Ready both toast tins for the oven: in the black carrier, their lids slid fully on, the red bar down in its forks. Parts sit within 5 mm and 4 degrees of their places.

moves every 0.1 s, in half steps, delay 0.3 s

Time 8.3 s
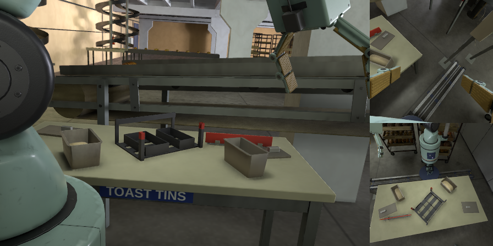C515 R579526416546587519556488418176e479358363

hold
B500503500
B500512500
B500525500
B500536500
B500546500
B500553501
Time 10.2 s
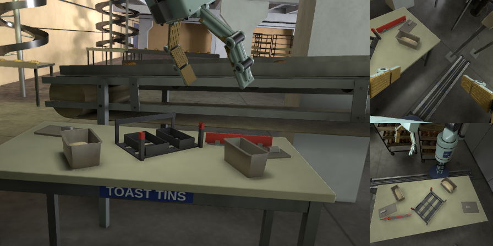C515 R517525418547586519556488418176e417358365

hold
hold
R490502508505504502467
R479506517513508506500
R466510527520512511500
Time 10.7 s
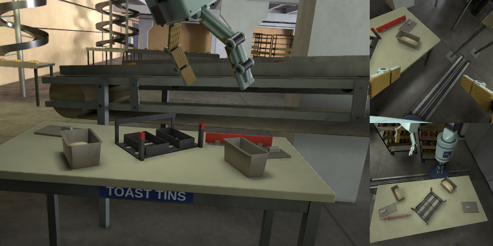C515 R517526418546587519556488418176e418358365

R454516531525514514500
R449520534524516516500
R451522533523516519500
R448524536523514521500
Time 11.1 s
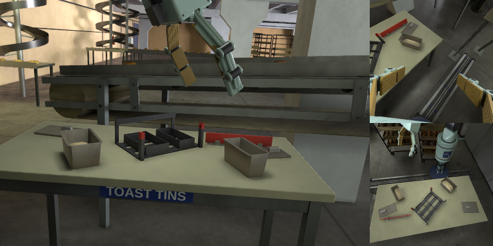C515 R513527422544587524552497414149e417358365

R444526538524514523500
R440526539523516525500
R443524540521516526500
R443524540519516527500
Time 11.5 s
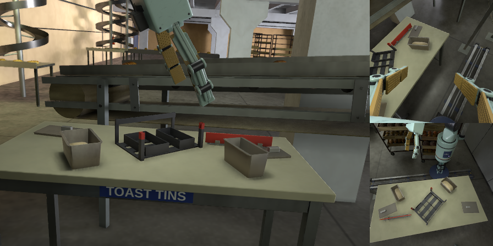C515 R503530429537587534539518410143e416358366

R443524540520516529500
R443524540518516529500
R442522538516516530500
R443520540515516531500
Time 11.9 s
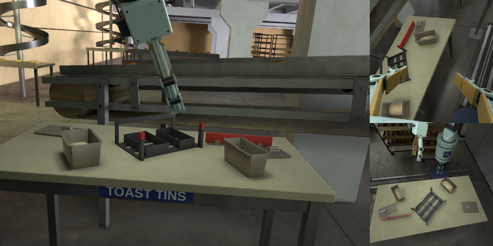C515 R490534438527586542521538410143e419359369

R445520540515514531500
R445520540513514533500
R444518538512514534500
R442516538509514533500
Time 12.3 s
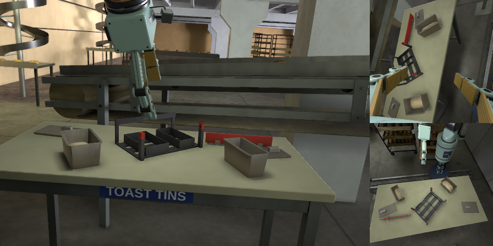C515 R478539446516585549499550414143e422361374

R442516538509514533500
R443516540507516534500
R442516538505516535500
R438518540503516533500
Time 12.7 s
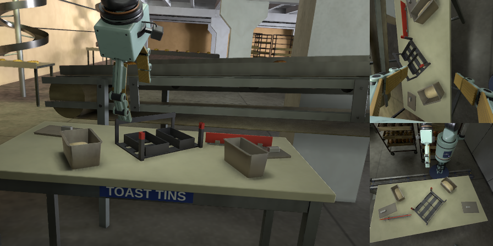C515 R466542455503584555477554419143e426364380

R440518539500516532500
R438522540500516532500
R439528542498516533500
R439536542498518533500
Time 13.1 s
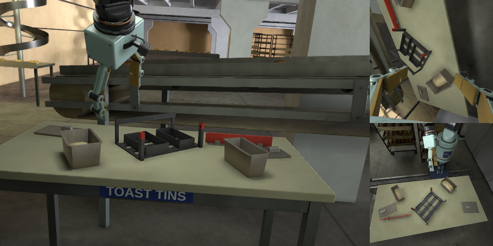C515 R453546464491581558453548426143e430367387

R439540542496518532500
R442548543496518532500
R442556543495518530500
R445564540495518530500
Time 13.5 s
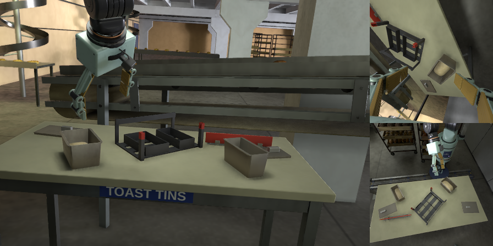C515 R440552473481579558434533433143e433372399

R446568537494518528500
R458562530496516523500
R470548521499510518500
R484526509500506511500
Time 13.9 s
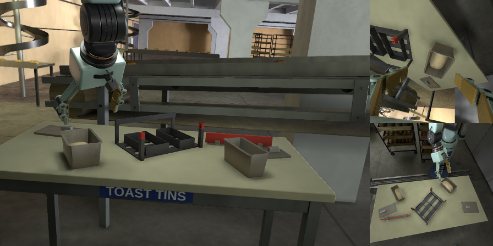C515 R427564482472577557419513443143e438382417

R495512504500502504500
hold
hold
R500500500
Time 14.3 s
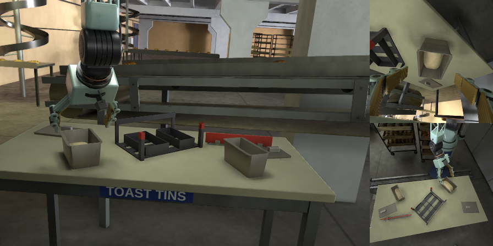C515 R421574487467574558413500450143e443393430

hold
R498504501500500500484
R495520509
R492536516
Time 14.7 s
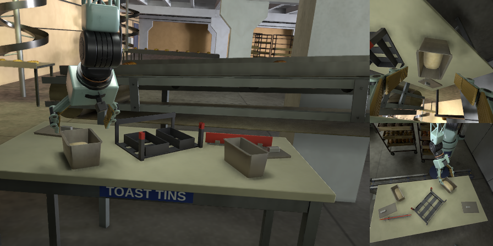C515 R421574487467574558413500450143e443394430

R487546520
R487550520
R487550520
R489546520
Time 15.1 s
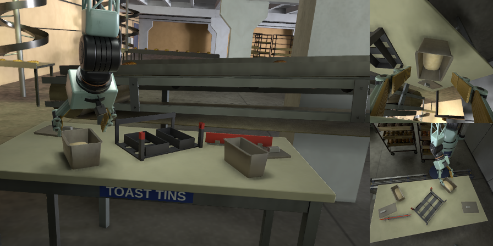C515 R420578488467574558413500450127e444398435

R493532514
R495520509
R497510503
hold
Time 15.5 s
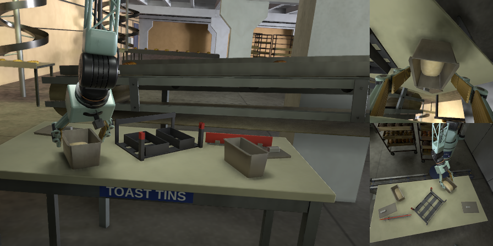C515 R417589493466574558413499450127e446408445

hold
R500500500500500500469
R500500500
hold
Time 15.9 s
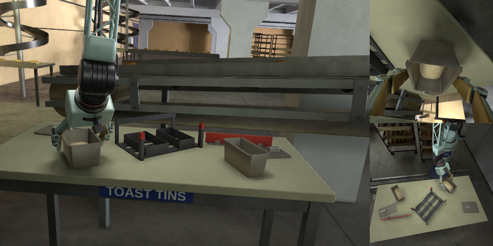C515 R416592494467574558413500450127e446411448

hold
hold
hold
hold
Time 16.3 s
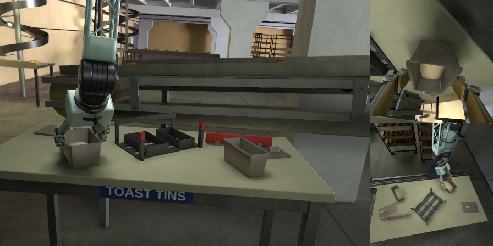C515 R416592494467574558413500450108e446411448

hold
R500500500500500500500
hold
hold
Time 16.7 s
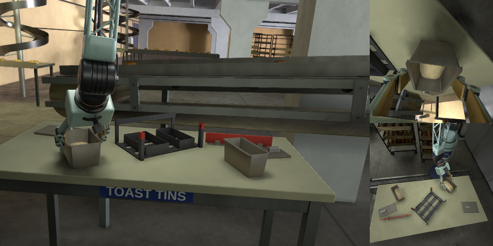C515 R416592494467574558413500450107e446411448

R498478501
R498452501
R500422500
R507400501
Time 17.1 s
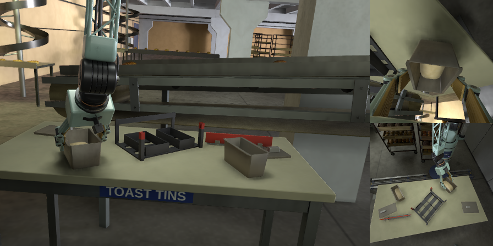C515 R416592494467574558413500450107e446411448

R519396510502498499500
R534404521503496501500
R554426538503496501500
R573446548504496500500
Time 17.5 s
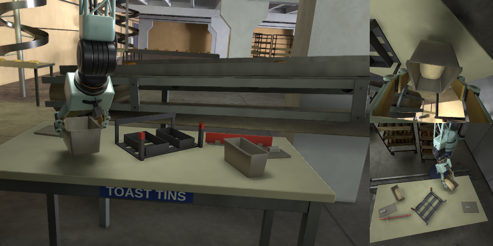C515 R416577495467575557413500450107e438396437

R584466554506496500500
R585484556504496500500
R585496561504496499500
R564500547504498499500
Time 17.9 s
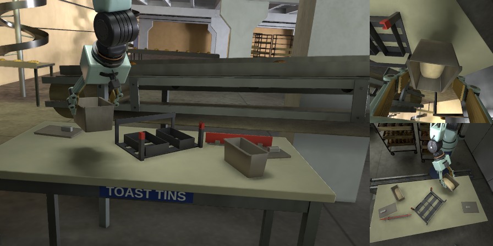C515 R427561501464575555415499447107e436386424

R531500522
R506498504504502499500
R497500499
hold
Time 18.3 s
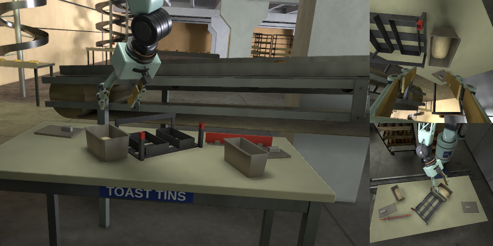C515 R445559513461575554418499442096e444391425

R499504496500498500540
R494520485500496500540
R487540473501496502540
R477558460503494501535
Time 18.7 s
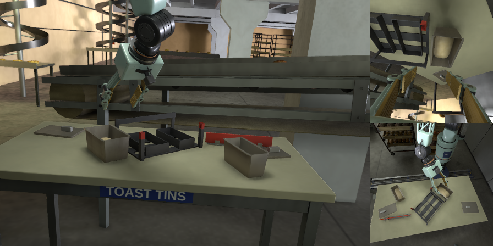C515 R445559513461574555418500443096e444391425

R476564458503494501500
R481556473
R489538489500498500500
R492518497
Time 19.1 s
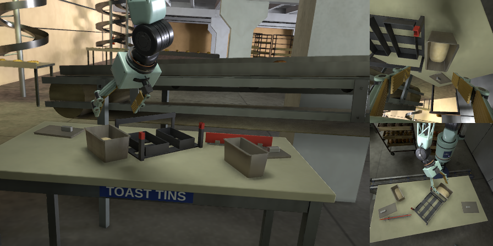C515 R442567508459574554420500440137e449395428

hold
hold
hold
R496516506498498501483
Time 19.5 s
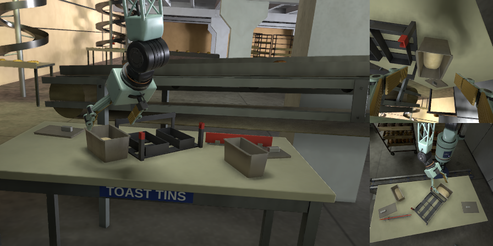C515 R440576504458573554421500439143e453401432

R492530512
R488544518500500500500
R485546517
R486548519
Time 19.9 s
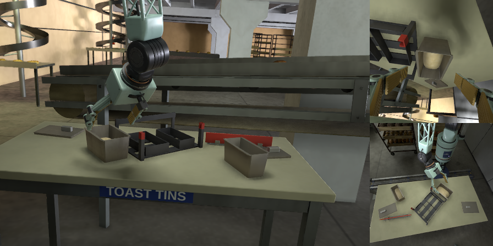C515 R439576505458573554422500438143e453402433

R488544518
R490532513
R495520509
R496510501
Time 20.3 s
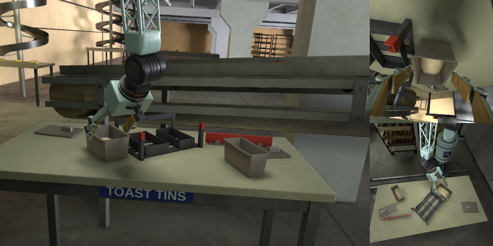C515 R436587509457573553422499438126e455410441

hold
R500500500
R501500502499500498469
hold
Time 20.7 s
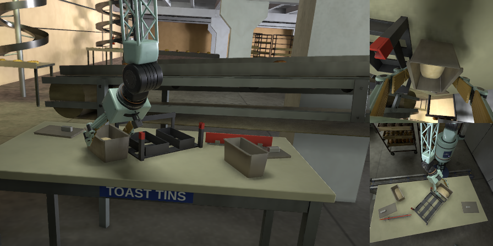C515 R435592511457573553422500438127e455415445

hold
hold
hold
hold
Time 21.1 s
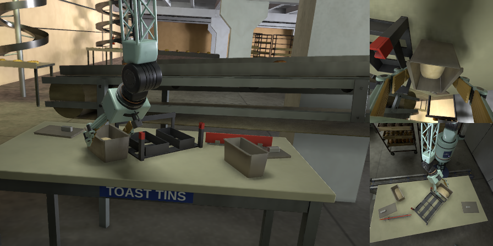C515 R434592511458573553422500438120e455414445

hold
hold
hold
hold
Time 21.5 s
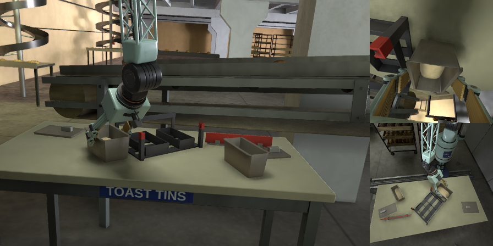C515 R435592511458573553422500438107e455414445

R500482500
R500458500
R499428498500500500500
R502408499
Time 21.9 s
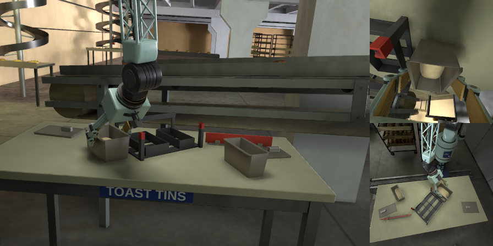C515 R435592511458573553422500438107e455414445

R505400502
R509400507
R519406516
R532414526
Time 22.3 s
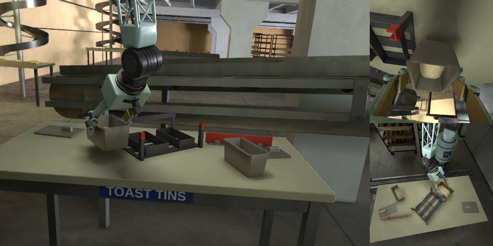C515 R435579510458574553421500438107e449403438

R551442540
R568474550
R576502556
R578518550
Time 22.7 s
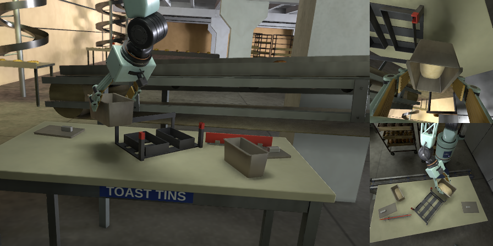C515 R439559514458574552422499438107e442391427

R577530542
R575540530
R560556515
R540566503
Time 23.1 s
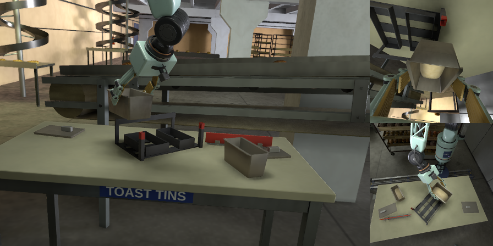C515 R454558525456574551423498437107e450398430

R521560498
R507542495
R499520496
hold
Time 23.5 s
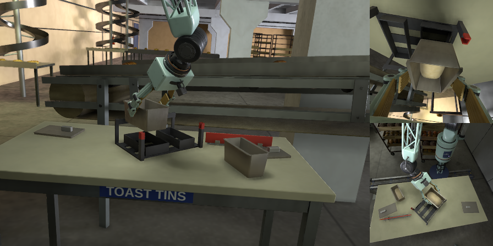C515 R467570529456573553422499437107e461410436

hold
hold
R499512503
R495526504
